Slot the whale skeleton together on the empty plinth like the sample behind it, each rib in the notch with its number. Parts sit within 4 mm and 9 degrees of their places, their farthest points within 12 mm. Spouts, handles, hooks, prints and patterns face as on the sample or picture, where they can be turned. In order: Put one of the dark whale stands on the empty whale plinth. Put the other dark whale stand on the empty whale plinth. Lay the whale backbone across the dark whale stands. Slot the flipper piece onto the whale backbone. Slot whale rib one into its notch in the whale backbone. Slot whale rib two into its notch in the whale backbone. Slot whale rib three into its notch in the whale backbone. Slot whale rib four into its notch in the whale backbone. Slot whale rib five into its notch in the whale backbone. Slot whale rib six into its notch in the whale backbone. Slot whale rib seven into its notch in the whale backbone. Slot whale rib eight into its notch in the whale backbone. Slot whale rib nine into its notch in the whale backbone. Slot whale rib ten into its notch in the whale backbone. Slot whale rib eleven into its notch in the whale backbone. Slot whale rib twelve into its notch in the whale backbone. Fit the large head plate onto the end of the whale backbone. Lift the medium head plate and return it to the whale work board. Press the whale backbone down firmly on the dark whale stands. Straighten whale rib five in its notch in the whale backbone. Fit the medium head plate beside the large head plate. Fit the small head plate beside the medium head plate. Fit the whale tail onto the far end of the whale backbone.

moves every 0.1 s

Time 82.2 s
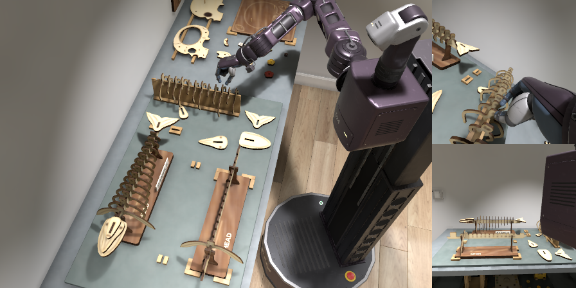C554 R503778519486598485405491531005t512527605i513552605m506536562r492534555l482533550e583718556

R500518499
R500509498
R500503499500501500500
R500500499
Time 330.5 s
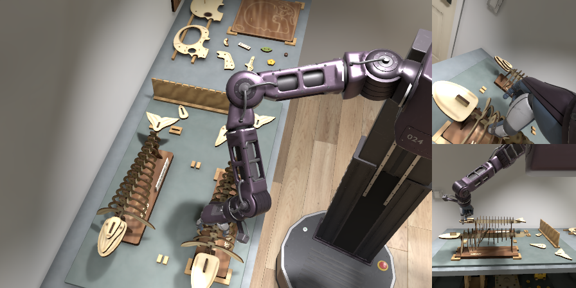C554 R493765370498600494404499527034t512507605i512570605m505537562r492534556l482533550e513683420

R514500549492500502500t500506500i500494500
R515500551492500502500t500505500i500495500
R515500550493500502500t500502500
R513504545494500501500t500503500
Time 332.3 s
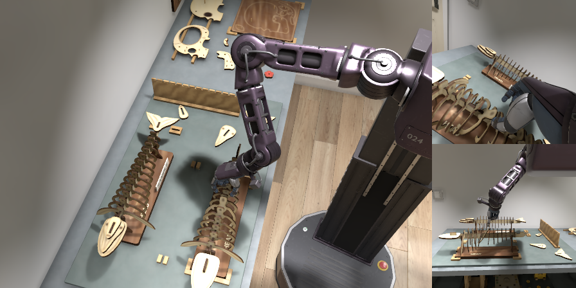C554 R501769400495598480404500527022t513516604i513563605m505537563r492534556l483533550e518680451

R500504500
R501509499
R501514499
R501516498
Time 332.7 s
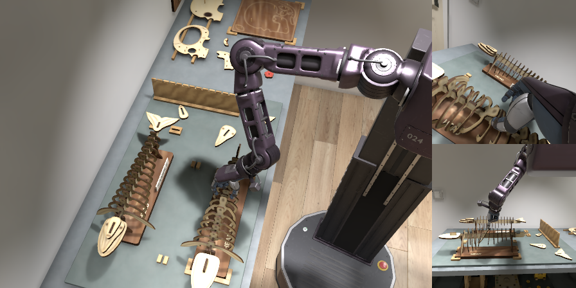C554 R501773400495598480404500527022t513516604i513563605m505537563r492534556l483533550e517682448

R501515499
R501512499
R501506499
hold
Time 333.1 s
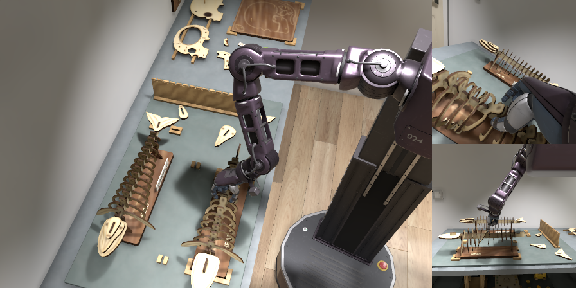C554 R501777400495598480404500527022t513516604i513563605m505537563r492534556l483533550e516684445

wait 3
R501500500t500506500i500496500
hold
hold
Rt500504500i500496500
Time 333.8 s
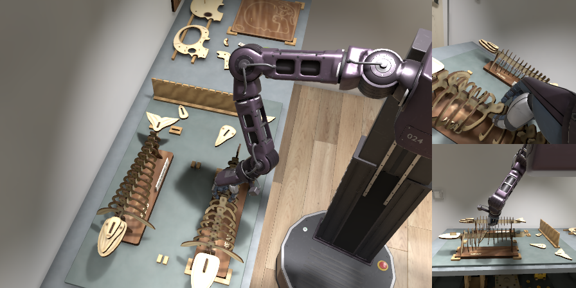C554 R501778400495598480404500527015t513521604i513560605m505537562r492534556l483533550e516684445

Rt500504500i500496500
Rt500504500
Rt500504500i500496500
Rt500504500i500496500
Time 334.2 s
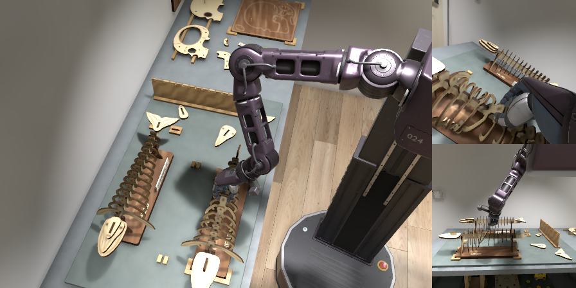C554 R501778400495598480404500527009t513525605i513556605m505537562r492534556l483533550e516684445

R501500500t500499500i500496500
Rt500503499i500498499m500500499
Rt500504499i500497499m500500498r500500498l500500498
Rt500507499i500496499m500500497
Rt500506499r500500497l500500498
Rm500500497l500500498
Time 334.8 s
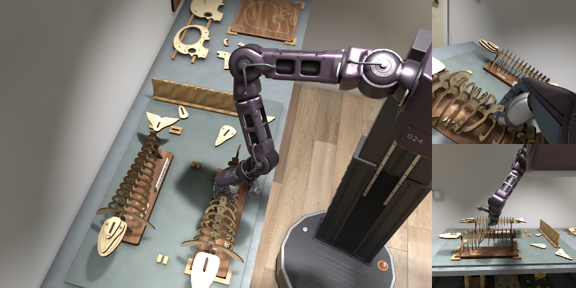C554 R501778400494598480404500526007t514526605i513554605m505537560r492534553l482533548e516684445

Rt499504499r500500498
Rr500501498
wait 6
R501500499502500500500
R501499498505500499500
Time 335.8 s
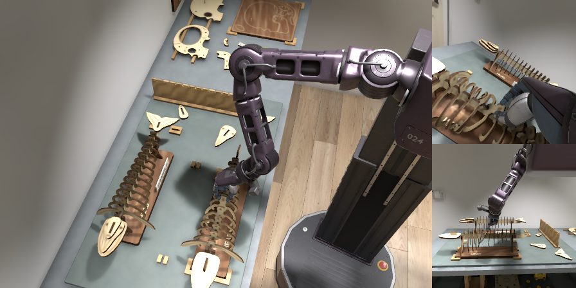C554 R501778400495598481404500526006t514527604i513554605m505537558r492534551l482533547e516684445

R500498497508500498500
R500498495511500497500
R500498494513500496500t499503499i500497499m500500499l500500499
R499497493514500496500
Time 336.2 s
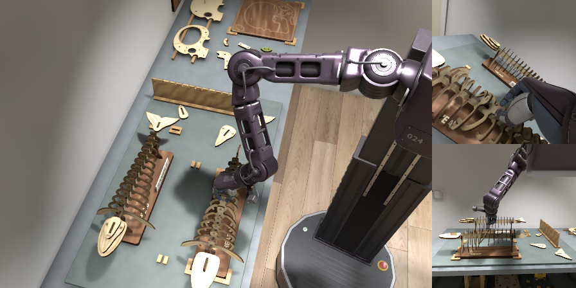C554 R501777399498600493404500527002t513530604i513551605m505537558r492534551l482533547e515685440

R499497493515500496500
R499498493515500497500t500501501i500499501m500500505r500499505l500499504
R500499495510500498500
Rt500501501i500499501
